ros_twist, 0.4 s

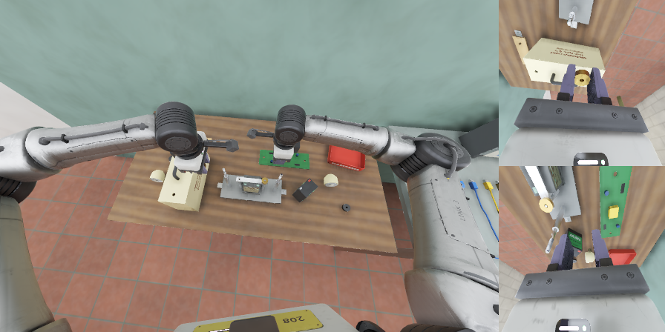R 475 -141 221, 1 0 -100, 98 -22 1, 33. L 432 109 300, 0 0 -100, -98 22 0, 23. Base. Head -7 66. Camera 219 -7 737, 41 -5 -91, -11 -99 0

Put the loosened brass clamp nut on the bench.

right_twist: {linear: {x: -0.112, y: 0.100, z: 0.090}, angular: {x: 0.00, y: 0.00, z: 0.00}}
right_gripper: {position: 0.033}
left_twist: {linear: {x: -0.022, y: 0.255, z: -0.071}, angular: {x: 0.00, y: 0.00, z: 0.00}}
left_gripper: {position: 0.000}
cmd_vel: {linear: {x: 0.000, y: 0.000}, angular: {z: 0.000}}
head: {pan: 0.00, tilt: 0.00}
